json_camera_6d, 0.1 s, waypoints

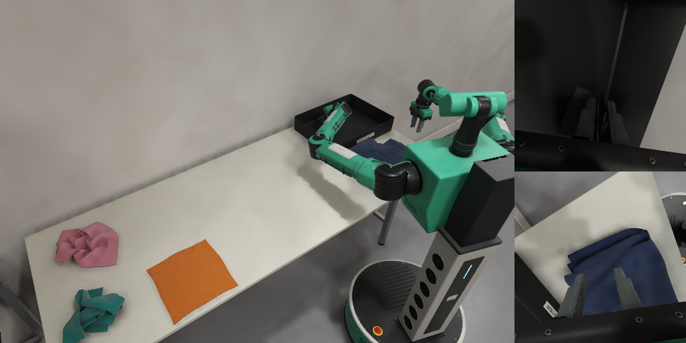R 786 -218 1783, 3 76 65, 25 62 -74, 38. L 369 -297 2082, -40 11 91, -39 -92 -6, 13. Base. Camera 2039, -3 -76 -65
{"right": {"position": [0.786, -0.218, 1.783], "rotation": [0.967, -0.187, 0.173, 0.253, 0.621, -0.742], "gripper": 0.038}, "left": {"position": [0.369, -0.297, 2.082], "rotation": [-0.831, 0.378, -0.409, -0.391, -0.919, -0.055], "gripper": 0.013}, "base": [0.000, 0.000, 0.000]}

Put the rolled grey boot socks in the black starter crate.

{"right": {"position": [0.786, -0.218, 1.782], "rotation": [0.967, -0.187, 0.172, 0.252, 0.621, -0.742], "gripper": 0.038}, "left": {"position": [0.361, -0.298, 2.097], "rotation": [-0.832, 0.376, -0.408, -0.376, -0.923, -0.084], "gripper": 0.010}, "base": [0.000, 0.000, 0.000]}
